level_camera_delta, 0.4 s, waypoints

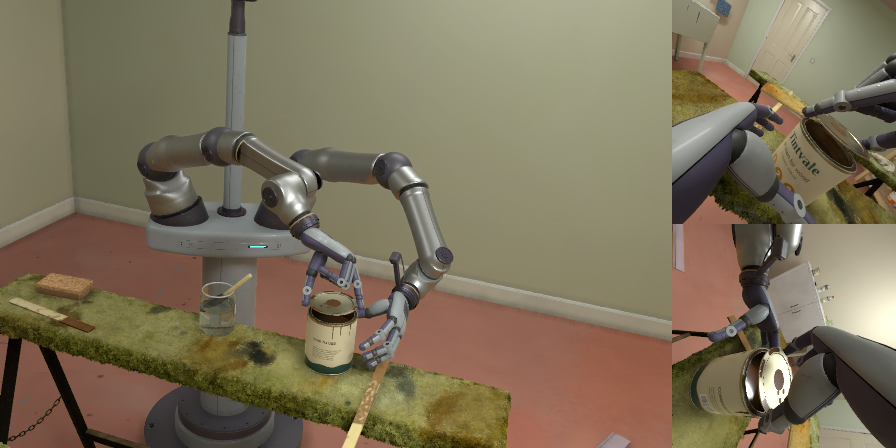R 50 654 1209, 1 86 -51, 99 -7 -10, 57, tips 17 -3 137, 28 110 139, 5 32 79, -11 28 71. L 99 737 1227, -89 36 -28, -30 0 95, 106, tips 17 26 129, 30 -126 131, 5 -127 131, -19 -127 127. Camera 805, 3 37 93, 100 -9 0

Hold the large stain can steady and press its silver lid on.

R500500500500500500485t501508501i499493502m500500500r500500500 L462508490500500500500t500505497i500502502m500503502r501502502
